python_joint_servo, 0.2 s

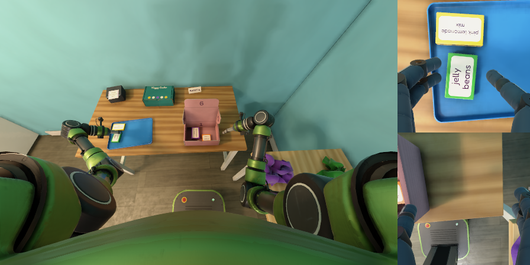R joints 13 3 112 44 -107 87, 507 -232 120, 24 1 -97, 3 -100 0, 126, tips 0 -75 145, 12 74 147, -12 74 146. L joints 50 28 64 44 -108 41, 532 577 64, 41 0 -91, 2 -100 0, 61, tips 0 40 145, 12 -38 147, -12 -38 146. Torso joints 640. Base. Head 0 61. Camera 99 2 848, 49 0 -87, 0 -100 0
right.servo_j([0.223, 0.048, 1.953, 0.776, -1.868, 1.519])
right.gripper.move(0.126)
right.move_thumb(0.000, -0.075, 0.145)
right.move_index(0.012, 0.074, 0.147)
right.move_middle(-0.012, 0.074, 0.146)
left.servo_j([0.872, 0.495, 1.126, 0.771, -1.889, 0.710])
left.gripper.move(0.061)
left.move_thumb(0.000, 0.040, 0.145)
left.move_index(0.012, -0.038, 0.147)
left.move_middle(-0.012, -0.038, 0.146)
torso.move(0.640)
base.move(0.000, 0.000, 0.000)
head.move(0.000, 1.060)

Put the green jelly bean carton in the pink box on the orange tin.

right.move_thumb(0.000, -0.076, 0.146)
left.servo_j([0.871, 0.511, 1.020, 0.750, -1.827, 0.642])
left.move_thumb(0.000, 0.039, 0.145)
left.move_middle(-0.012, -0.039, 0.146)
head.move(-0.003, 1.060)
